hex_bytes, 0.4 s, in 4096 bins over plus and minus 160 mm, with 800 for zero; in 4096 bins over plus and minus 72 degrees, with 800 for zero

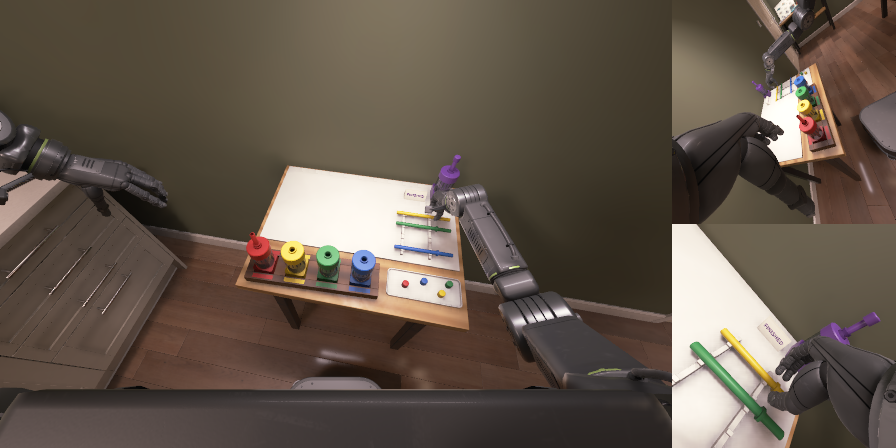R 311 644 489, 5 100 -1, 7 1 100, 22, tips 13 22 105, 20 56 105, 5 57 105, -8 33 56, -18 33 50. L -390 390 311, -1 100 0, -97 0 -26, 81, tips 13 10 103, 18 -89 104, 3 -90 105, -11 -90 102, -24 -88 86. Base. Head 0 55. Camera 1558, 0 82 57, 100 0 0

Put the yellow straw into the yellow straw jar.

6F9876875800812859BA78008008008008008008008008008008008008008008008007FC7FF800800800000800800800800800800800800800800800800800800800800800800800800
